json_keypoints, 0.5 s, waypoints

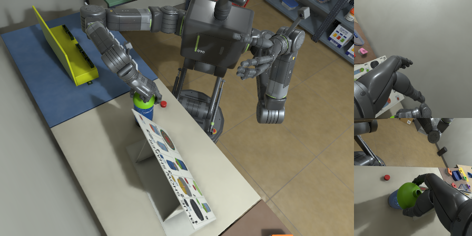R 456 -210 953, 1 -8 -100, -13 99 -8, 80, tips 15 0 124, 23 95 125, 6 95 125, -10 43 56, -22 42 51. L 466 65 1297, 28 -96 9, -96 -28 -2, 96, tips 15 12 123, 21 -106 124, 4 -106 125, -13 -107 122, -28 -104 102. Base. Camera 1007 -27 1723, -54 -4 -84, -24 96 11
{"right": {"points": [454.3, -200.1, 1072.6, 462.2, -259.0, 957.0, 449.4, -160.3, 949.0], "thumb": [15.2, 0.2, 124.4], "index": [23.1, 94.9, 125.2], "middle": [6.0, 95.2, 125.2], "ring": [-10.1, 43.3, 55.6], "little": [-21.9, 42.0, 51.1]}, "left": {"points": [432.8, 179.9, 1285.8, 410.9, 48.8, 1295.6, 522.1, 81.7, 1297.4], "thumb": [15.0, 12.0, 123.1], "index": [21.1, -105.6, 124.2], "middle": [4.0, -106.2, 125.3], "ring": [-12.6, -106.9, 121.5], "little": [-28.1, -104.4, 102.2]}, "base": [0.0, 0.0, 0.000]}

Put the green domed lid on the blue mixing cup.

{"right": {"points": [455.7, -209.4, 1065.4, 461.2, -251.9, 945.4, 450.2, -167.2, 945.3], "thumb": [16.8, 37.8, 121.2], "index": [22.0, 74.6, 126.2], "middle": [6.2, 75.6, 123.9], "ring": [-10.2, 43.6, 55.4], "little": [-21.5, 41.8, 51.4]}, "left": {"points": [432.5, 179.5, 1285.8, 410.7, 48.4, 1295.6, 521.9, 81.3, 1297.6]}, "base": [0.1, 0.0, 0.000]}
